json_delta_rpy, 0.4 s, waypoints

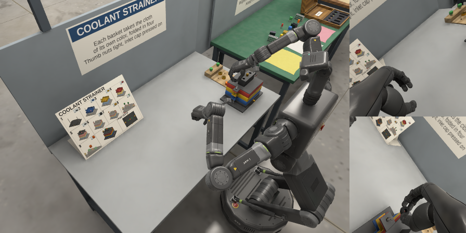R 434 -79 206, 3 -4 -100, 89 46 1, 13, tips 15 33 125, 24 61 125, 6 61 125, -10 43 56, -22 42 51. L 397 281 163, -1 -9 -100, -99 17 0, 28, tips 15 -25 124, 24 -68 125, 6 -69 125, -10 -40 66, -22 -39 59. Base. Camera -93 1021 1188, 45 -48 -75, -73 -68 0

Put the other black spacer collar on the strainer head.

{"right": {"position": {"x": -23.8, "y": 1.8, "z": -7.5}, "rotation": {"roll": -0.1, "pitch": 0.0, "yaw": -2.0}, "grip": 0.00, "thumb": {"thumb_x": 1.1, "thumb_y": 14.3, "thumb_z": -4.3}, "index": {"index_x": -1.5, "index_y": -6.4, "index_z": -2.8}, "middle": {"middle_x": 0.5, "middle_y": -6.5, "middle_z": -2.7}, "ring": {"ring_x": -0.1, "ring_y": 0.3, "ring_z": -0.2}, "little": {"little_x": 0.8, "little_y": -0.8, "little_z": 0.5}}, "left": {"position": {"x": 0.6, "y": -0.6, "z": 0.0}, "grip": 0.30, "thumb": {"thumb_x": 0.3, "thumb_y": -0.4, "thumb_z": 0.5}, "index": {"index_x": 0.0, "index_y": 0.7, "index_z": 0.2}, "middle": {"middle_x": 0.1, "middle_y": 0.7, "middle_z": 0.2}, "ring": {"ring_x": -0.1, "ring_y": 0.0, "ring_z": 0.1}, "little": {"little_x": 0.9, "little_y": 0.0, "little_z": -0.6}}, "base": {"forward": 0.0, "left": 0.4, "turn_left": 0.0}}
